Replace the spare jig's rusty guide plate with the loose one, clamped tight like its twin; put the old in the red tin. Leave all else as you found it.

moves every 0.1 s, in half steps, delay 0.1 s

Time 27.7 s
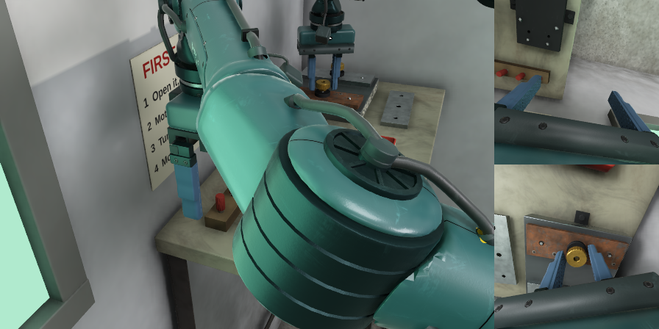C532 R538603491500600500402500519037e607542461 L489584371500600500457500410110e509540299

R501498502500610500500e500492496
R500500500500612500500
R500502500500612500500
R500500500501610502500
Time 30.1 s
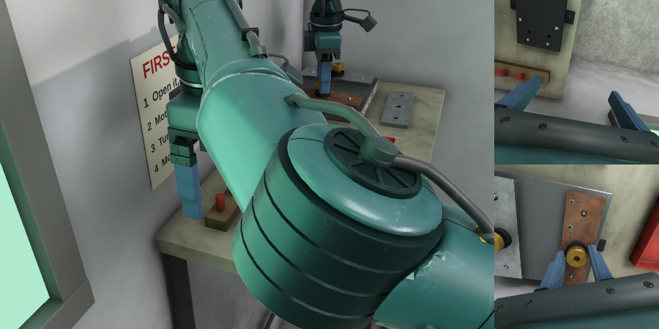C532 R538603491500600500492500400037e602532455 L489584371500600500457500410110e509540299

R501500502
hold
R500500500500498500463
hold
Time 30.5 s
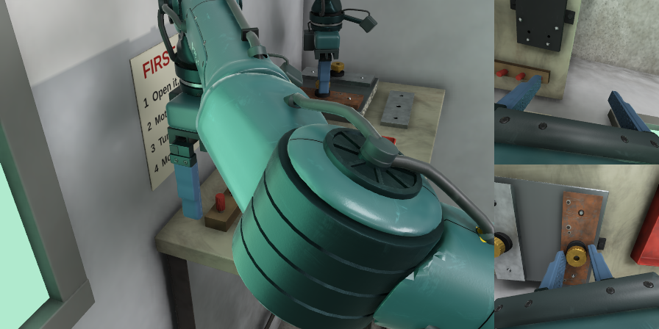C532 R538603491500600500492500400032e602533455 L489584371500600500457500410110e509540299

hold
hold
R500500500500476500500
R500500500500434500500
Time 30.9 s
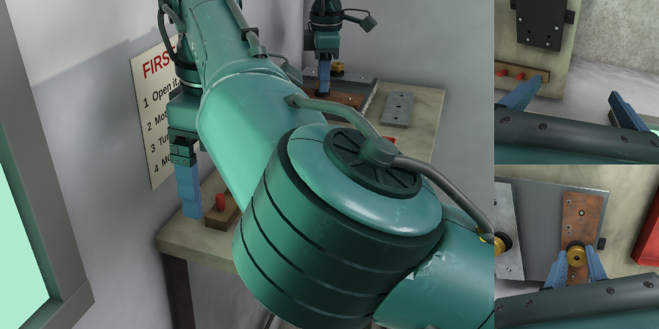C532 R538603491500600500498500400029e602533455 L489584371500600500457500410110e509540299

R500500500500402500500
R499500498500390500500e514516513
R499500498500388500500
R499500498500388500500
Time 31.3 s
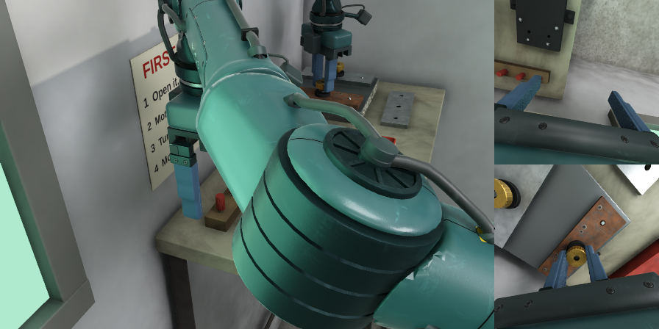C532 R538603492500600500567500426029e604536458 L489584371500600500457500410110e509540299

R502500499500390500500
R501500497500388500500
R501500497499388498500e508518510
R501500497499388498500
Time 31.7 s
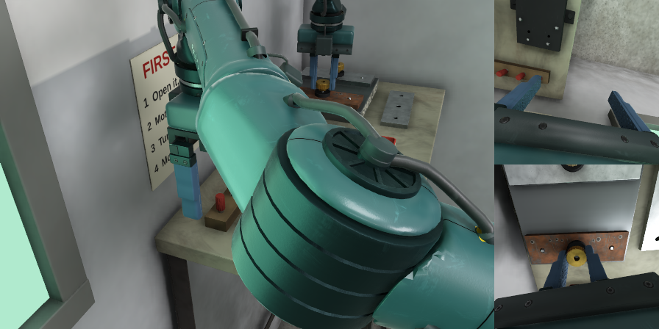C532 R538603492500600500600500496029e606538459 L489584371500600500457500410110e509540299

R501500497500388500500
R502500499500388500500
R502500499499390498500
R502500499499390498500
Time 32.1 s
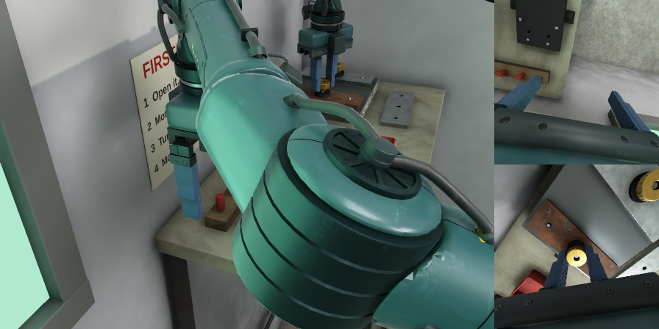C532 R538603492499600500572501569029e607540461 L489584371500600500457500410110e509540299

R502500499500388500500e504514507
R502500499502388499500
R502498499501388497500
R502498499502388499500
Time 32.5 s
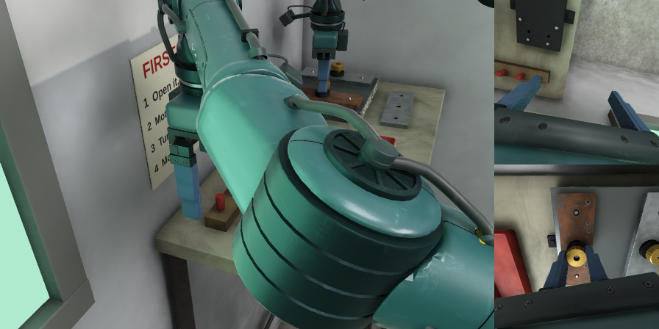C532 R538603492500600500500500600029e607543461 L489584371500600500457500410110e509540300

R502498499500388500500e504512507
R502498499500388500500
R502498499500388500500e500498500
R502498499502390499500
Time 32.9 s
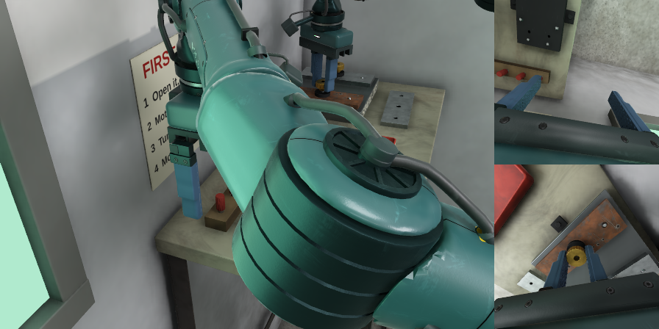C532 R538603491499600500428500569029e608544462 L489584371500600500457500410110e509540299

R502498499502388499500
R502498499500388500500
R502498499500388500500e499494498
R502498499499390498500
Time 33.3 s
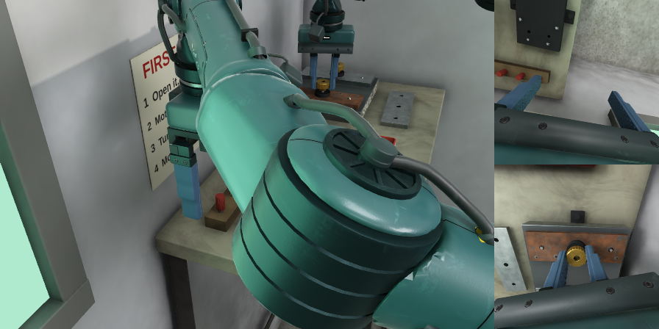C532 R538603491499600500400499496029e608544462 L489584371500600500457500410110e509540299

R502498499499388498500
R502498499500388500500
R500498500500412500500
R500498500500456500500
